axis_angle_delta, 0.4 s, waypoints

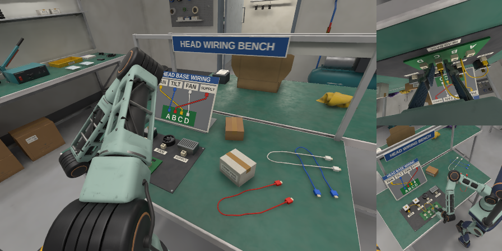R 357 359 844, 76 3 -65, -2 100 2, 30. Base. Camera -6 -178 1408, 69 46 -56, 51 -86 -8

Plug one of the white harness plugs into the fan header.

position: -6.0 -1.2 7.3; rotation: -0.04 0.99 -0.09 4.4
base: 0.0 0.0 0.0
